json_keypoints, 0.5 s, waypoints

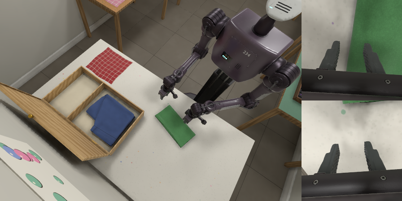R 373 -185 68, 0 0 -100, 100 0 0, 42. L 370 62 68, 0 0 -100, 100 0 0, 40. Base. Camera 898 115 1208, -33 -27 -90, -76 65 9
{"right": {"points": [372.1, -185.0, 188.2, 341.6, -184.9, 68.1, 403.7, -185.2, 68.4]}, "left": {"points": [369.2, 62.0, 188.3, 399.6, 61.6, 68.4, 339.6, 61.6, 68.2]}, "base": [0.0, 0.0, 0.000]}

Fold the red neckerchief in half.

{"right": {"points": [372.8, -186.5, 187.7, 342.3, -186.1, 67.5, 404.4, -186.4, 67.8]}, "left": {"points": [369.4, 60.2, 188.1, 399.8, 60.2, 68.2, 339.8, 60.3, 68.0]}, "base": [5.4, -68.9, 0.020]}
